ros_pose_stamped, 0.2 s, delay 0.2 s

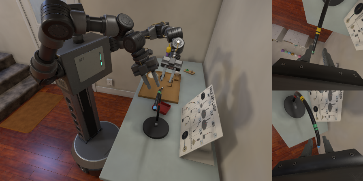R 590 -24 447, 49 4 -87, 80 37 47, 34. L 586 125 395, 14 -78 -61, 95 28 -13, 34. Base. Camera 858 -533 863, -46 64 -62, 81 59 0
right_pose: {position: {x: 0.5898, y: -0.0242, z: 0.4474}, orientation: {x: 0.537, y: 0.805, z: 0.158, w: 0.198}}
right_gripper: {position: 0.0335}
left_pose: {position: {x: 0.5860, y: 0.1250, z: 0.3946}, orientation: {x: 0.515, y: 0.735, z: -0.310, w: 0.313}}
left_gripper: {position: 0.0336}
base: {forward: 0.0000, left: 0.0000, turn_left: 0.000}

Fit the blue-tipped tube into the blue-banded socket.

right_pose: {position: {x: 0.5913, y: -0.0249, z: 0.4461}, orientation: {x: 0.537, y: 0.806, z: 0.156, w: 0.196}}
left_pose: {position: {x: 0.5643, y: 0.2329, z: 0.3348}, orientation: {x: 0.576, y: 0.751, z: -0.228, w: 0.228}}
left_gripper: {position: 0.0266}
base: {forward: 0.0001, left: 0.0000, turn_left: 0.000}
